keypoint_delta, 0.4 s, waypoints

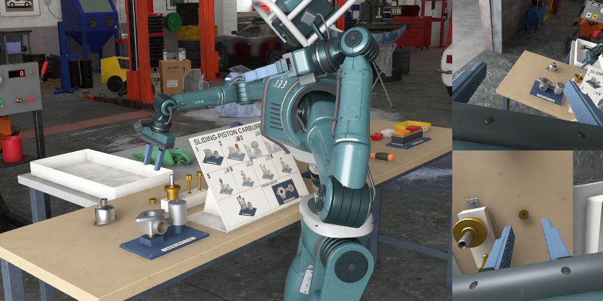R -257 515 1921, -26 96 7, -76 -25 60, 39. L 74 147 1244, -86 29 42, 46 6 89, 110. Base. Camera 659, -1 24 97, 100 2 0

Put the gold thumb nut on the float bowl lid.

R465586528569494505544521462 L500500500 B500500500
